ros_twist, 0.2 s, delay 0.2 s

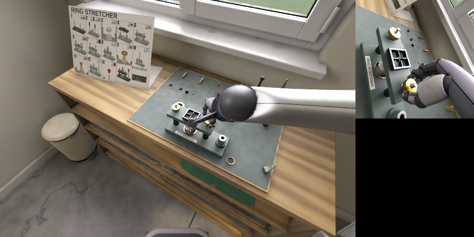R 436 -98 926, -2 -1 -100, 100 6 -2, 21, tips 13 23 104, 20 57 105, 5 57 105, -9 34 52. Base. Head 0 52. Camera 126 -2 1333, 62 0 -78, 0 -100 0

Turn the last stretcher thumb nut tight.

twist: {linear: {x: 0.000, y: 0.000, z: 0.000}, angular: {x: 0.00, y: 0.00, z: -2.03}}
gripper: {position: 0.006}
thumb: {thumb_x: 0.000, thumb_y: 0.000, thumb_z: 0.000}
index: {index_x: 0.000, index_y: 0.000, index_z: 0.000}
middle: {middle_x: 0.000, middle_y: 0.000, middle_z: 0.000}
ring: {ring_x: 0.000, ring_y: 0.000, ring_z: 0.000}
cmd_vel: {linear: {x: 0.000, y: 0.000}, angular: {z: 0.00}}
head: {pan: 0.00, tilt: 0.00}
